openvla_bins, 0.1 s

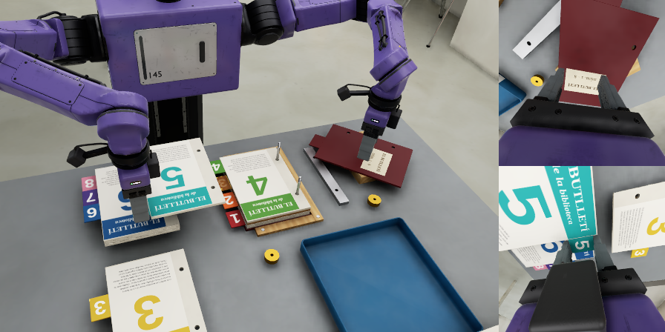R -212 76 825, -5 74 67, 33 65 -68, 43. L 287 -49 1036, -6 73 68, 43 -60 68, 64. Base. Camera 726, 6 -73 -68

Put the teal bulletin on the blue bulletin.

114 131 125 128 128 128 90 128 128 128 128 128 128 174 128 128 128
